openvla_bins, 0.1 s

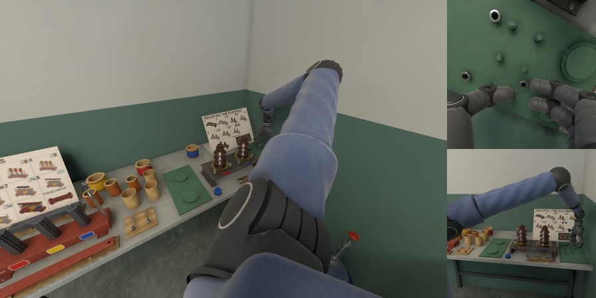R 311 -20 1165, 0 84 54, -80 -32 50, 24, tips 0 -24 158, 15 22 160, -15 23 160. Base. Head -68 32. Camera 640, 0 -85 -53

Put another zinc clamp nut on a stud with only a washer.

128 128 128 128 128 128 40 128 128 128 128 128 128 128 128 128 128 128 128 128 128
